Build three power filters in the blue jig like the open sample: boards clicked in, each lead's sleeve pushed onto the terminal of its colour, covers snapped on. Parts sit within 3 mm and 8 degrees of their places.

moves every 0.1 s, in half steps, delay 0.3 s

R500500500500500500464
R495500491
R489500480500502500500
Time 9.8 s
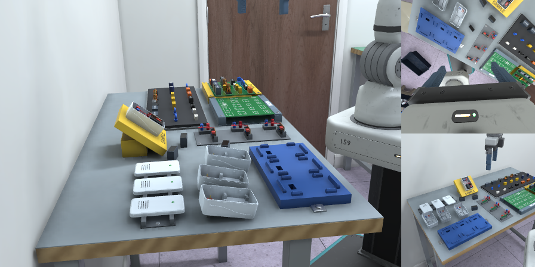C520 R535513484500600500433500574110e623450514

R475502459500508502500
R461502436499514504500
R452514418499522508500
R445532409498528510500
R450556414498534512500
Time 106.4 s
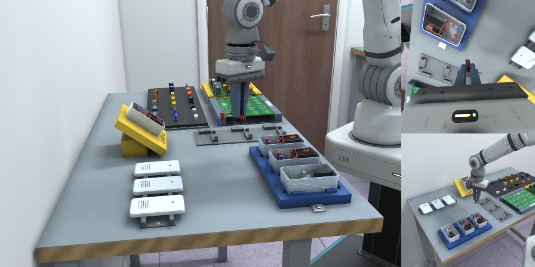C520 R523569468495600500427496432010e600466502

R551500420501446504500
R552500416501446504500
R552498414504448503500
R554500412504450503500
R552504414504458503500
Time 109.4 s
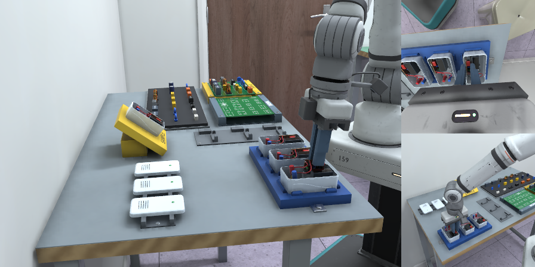C520 R553579424490599499510500400010e603468486

R502506500
R500508500501500496500
hold
R498502500500500500500
hold
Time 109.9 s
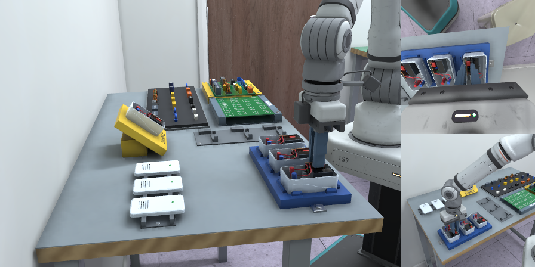C520 R553580424500600500510500400010e600470485

hold
hold
hold
hold
hold
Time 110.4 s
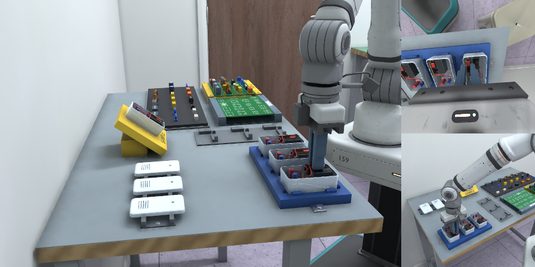C520 R553581424500600500510500400010e600470484

hold
hold
R500500500500500500510
R500500500500500500504
hold
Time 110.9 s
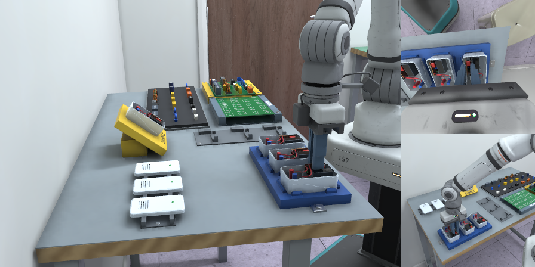C520 R553581424500600500510500400010e600470484

hold
R500498500
R500492500
R500488502
R500490502
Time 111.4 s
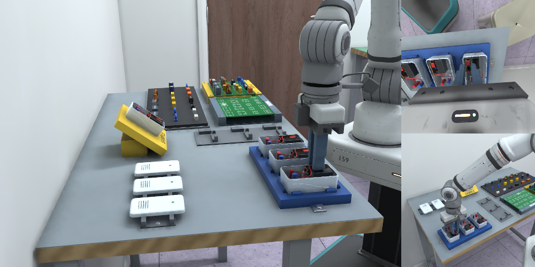C520 R553581424500600500510500400014e600470484

hold
hold
R502500500500500500486
hold
hold
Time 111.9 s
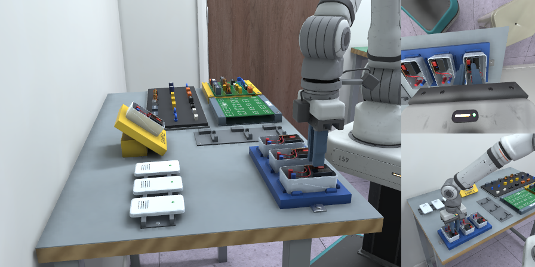C520 R553579424500600500510500400014e601469485

hold
hold
R498504500
R498510500
R498520500
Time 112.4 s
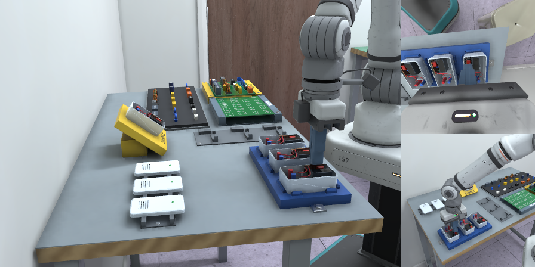C520 R553579425500600500510500400000e601469485

R500528500
R500528500
hold
R500514500
R498494500
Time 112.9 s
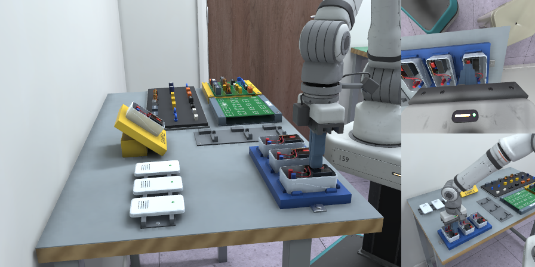C520 R553581424500600499510499400000e600470484

R484486497
R461486491
R446494486
R440500483
R453504488
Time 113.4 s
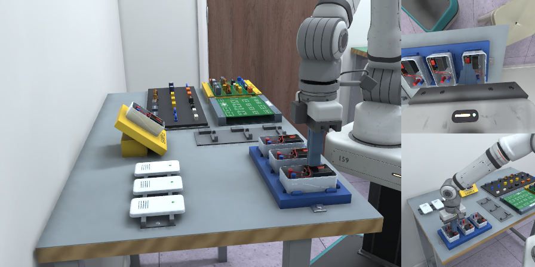C520 R551579424500600500510500400000e600470484

R479512494
R496522497
R502528500
R500530502
hold
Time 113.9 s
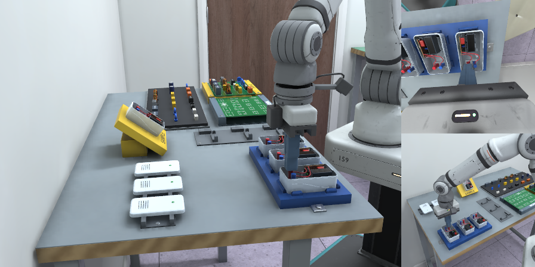C520 R541581421500600500510500400000e593473480

R500514500
R500494500
R502486490
R503486474
R503498470
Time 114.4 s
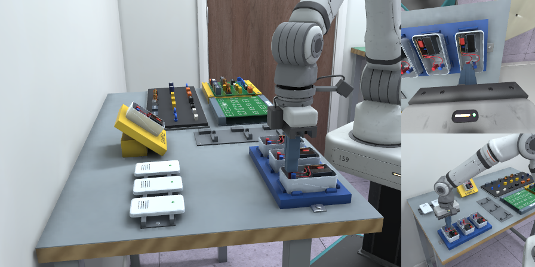C520 R541581421500600500510500400000e593473480

R501512482
R501522496
R500526500
R500530500
hold
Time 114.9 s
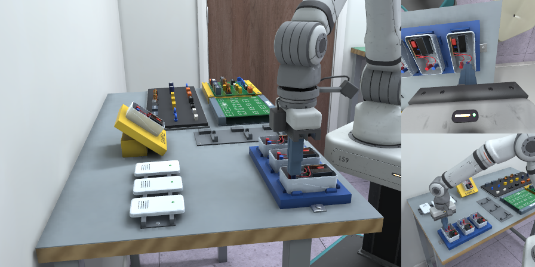C520 R541581417500600500510500400000e592475477

R500514502
R500494500
R500486500
R500486500
hold
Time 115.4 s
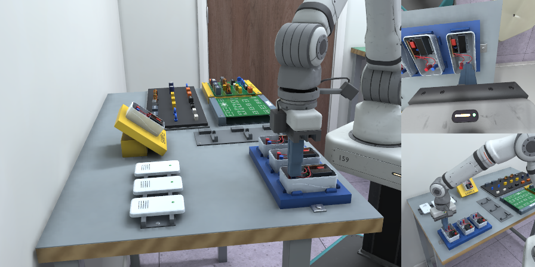C520 R541581417500600500510500400000e592475477

hold
R498498502500500500540
R490494500500500500540
R474490495500500500540
R447492491500500500540
R421494488500500500540
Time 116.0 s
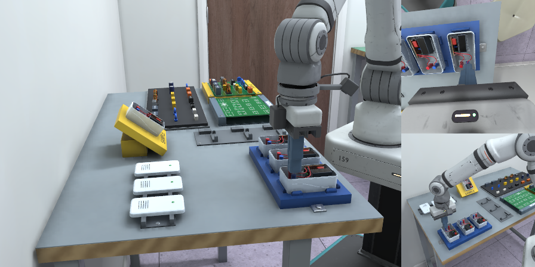C520 R541579417500600500510500400001e593474478

R395498485500500500540
R379500483500500500534
R371502481
R369502481
R371500481
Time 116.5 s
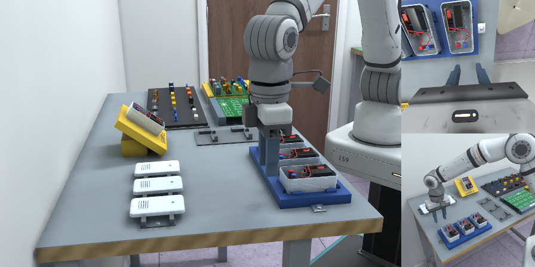C520 R526577414500600500510500400042e584479474

R374502480
R385508482
R405512485
R437516491
R465518494
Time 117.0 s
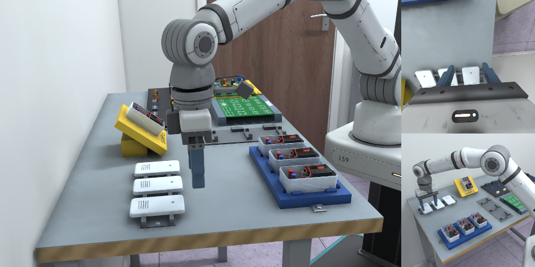C520 R490577409501600500510500400067e559504464

R486514498
hold
R500498500
hold
R500502498
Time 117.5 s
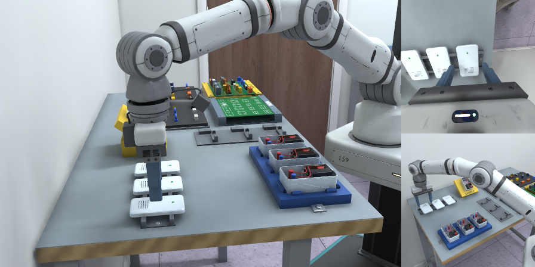C520 R478581407501600500510500400067e553514462

R500516500
R500530500
R500536500
R502534500
R502522500
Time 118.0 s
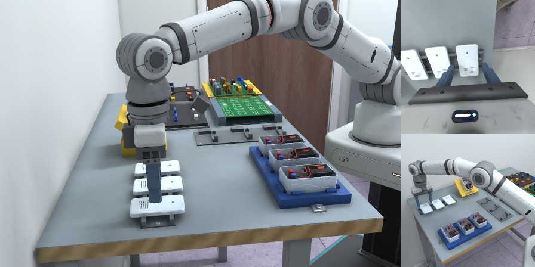C520 R478582407500600500510500400067e553515462

hold
R500502500
R500500500
R500500500500500500482
hold
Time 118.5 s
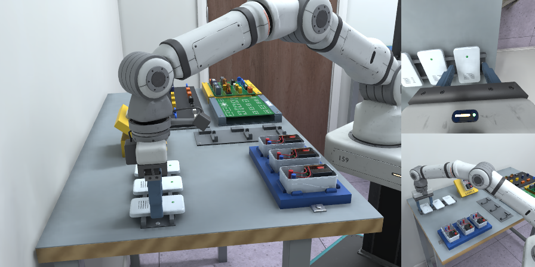C520 R479589407500600500510500400067e552516461

hold
hold
hold
hold
R500496500
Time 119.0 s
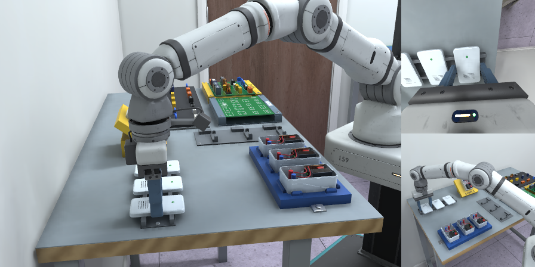C520 R478589407500600500510500400056e552516461

R500484500
R502466500
R512438502
R530420505
R569426512
R606450519
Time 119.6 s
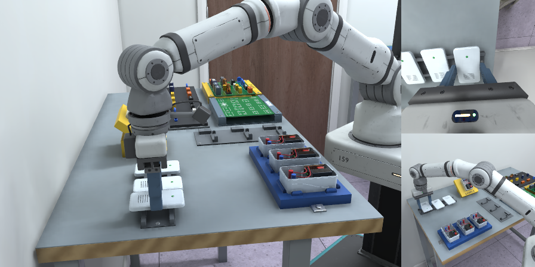C520 R479583407500600500510500400055e553514462

R632474523
R638490524
R640500525
R640500525
R638498524
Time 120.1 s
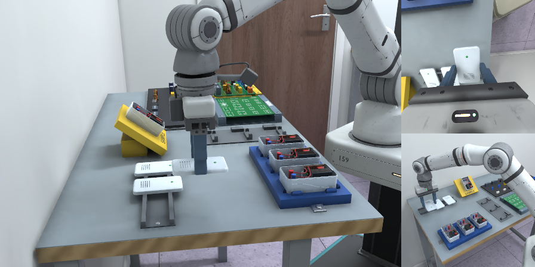C520 R505572411499600500510500400055e573488470

R636498526
R624500522
R606500519
R577500514
R549500509
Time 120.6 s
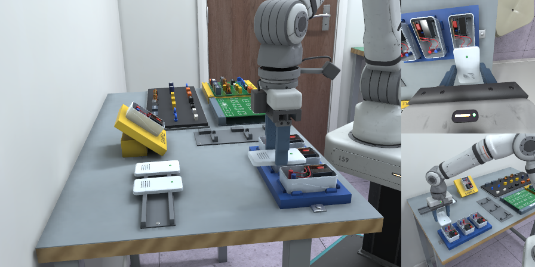C520 R539572418500600500510500400055e594473480

R524498504
R508500501
hold
hold
R494512499
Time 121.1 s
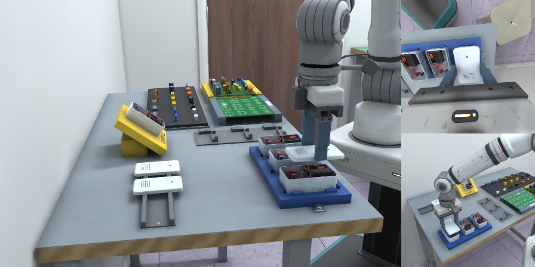C520 R551572420500600500510500400055e601469484

R488524500
R488534500
R492532501
R498526500
R498520500
R500522500
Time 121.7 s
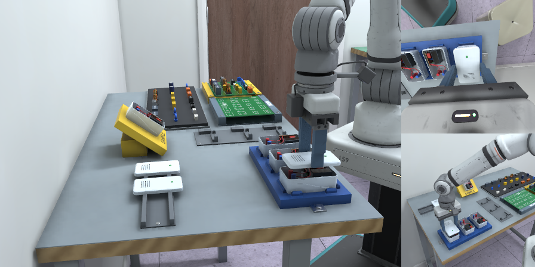C520 R549577420500600500510500400055e598471482

R500526500
R500526500
R500522500
R500512500
R500502500
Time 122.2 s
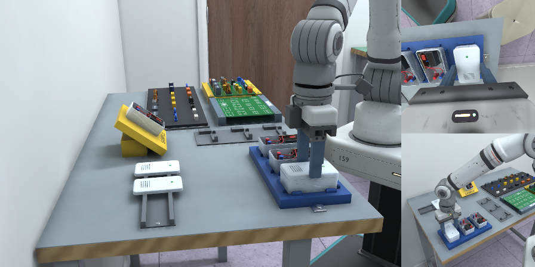C520 R549580420500600499510499400055e597472480

R500500500
hold
hold
R500500500500500500512
hold
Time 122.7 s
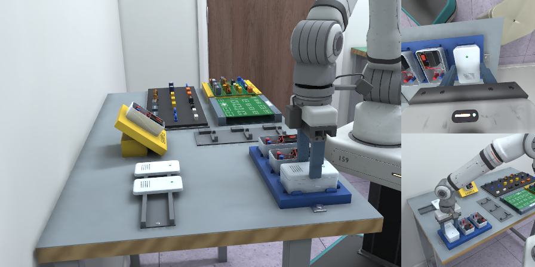C520 R549580420500600500510500400055e597472481

hold
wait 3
R500492500
R500480500
R481472503
R450474505
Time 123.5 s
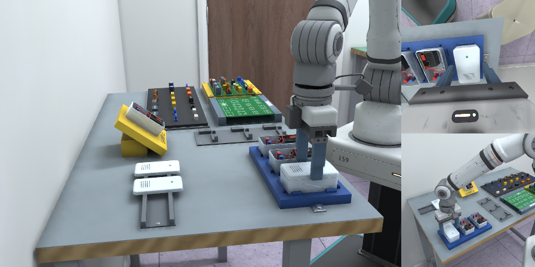C520 R549580420500600500510500400067e597472481

R413484509
R388494511
R374500514502502500500
R370502513
R370500513
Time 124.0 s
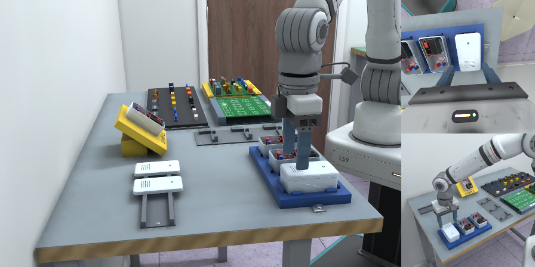C520 R537575421500600500510500400067e591474480

R370500513
R370500513500502500500
R370504513
R380508513
R396518512
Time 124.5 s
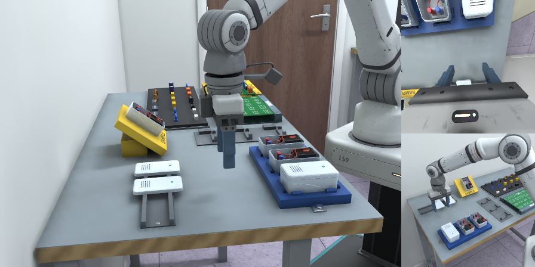C520 R504575424501600500509500400067e571486475

R426526507
R457530503
R484522501
R496510501
R500502500
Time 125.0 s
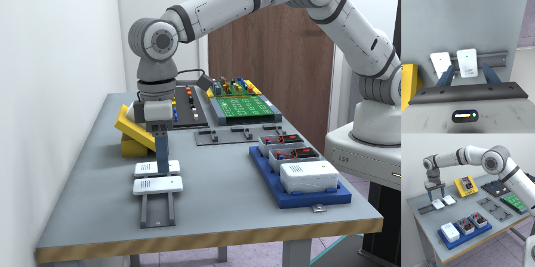C520 R478579426501600501508500400067e555502473

hold
hold
hold
R500514500500498500500
R500530500500494500500
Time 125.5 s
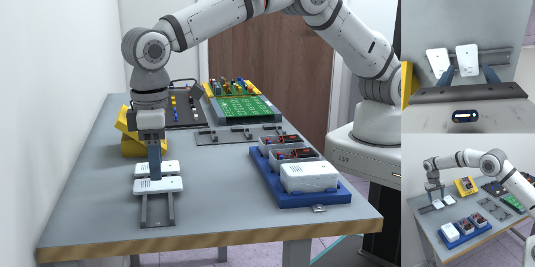C520 R477581426500600500508500400067e554503473

R500542500
R500538500
R502524500
hold
hold
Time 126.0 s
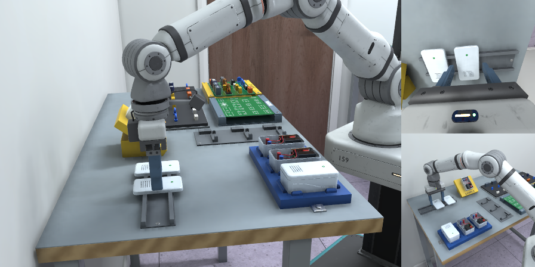C520 R477588426501600501511500401067e553505472

hold
R500500502500498500482
hold
hold
hold
hold
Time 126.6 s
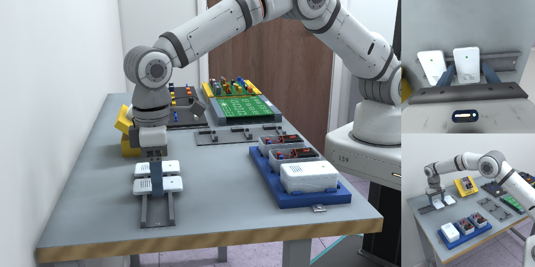C520 R477589426500600500511500401067e553505472

hold
R500496500500500500493
R500484500500500500504
R502466500
R512440502
R530420505
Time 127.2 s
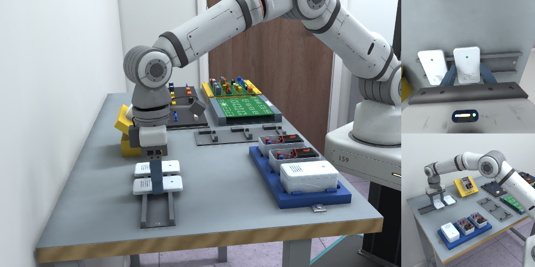C520 R477588426500600500512500401055e553505472

R571426513
R608452521500502500500
R632476525
R637490528
R639498529
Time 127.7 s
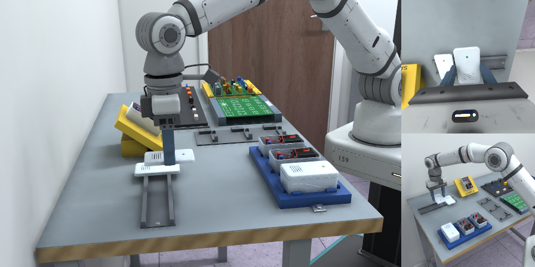C520 R486574428500600500512500401055e560495475

R639500529
R637500528500502500500
R635498528
R623498526
R608498521
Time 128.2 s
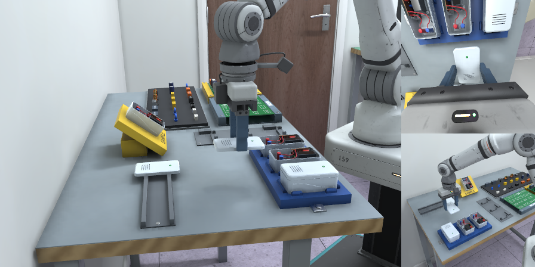C520 R521572436500600500511500401055e585475485

R579500514
R549500509
R522500504
R508500501
hold
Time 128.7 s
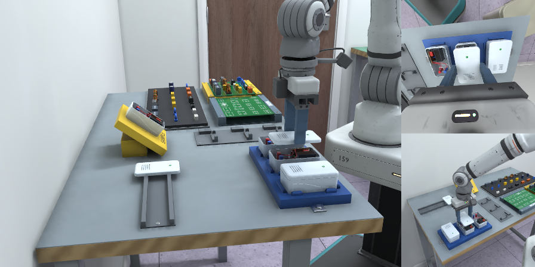C520 R548572441499600500510500400055e605466496

hold
R492512501
R488524500
R488532500
R492532499
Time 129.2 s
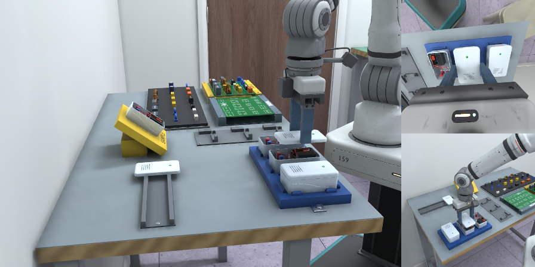C520 R549573442500600500510500400055e605466496

R498526500
R500522500
R500522500
R500526500
R500526500
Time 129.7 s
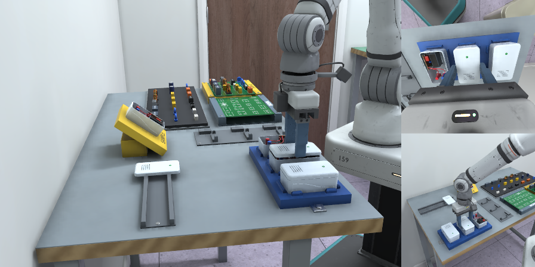C520 R547580441500600500510500400055e601467493

hold
R500512500500500498500
R500502500
R500500500
hold
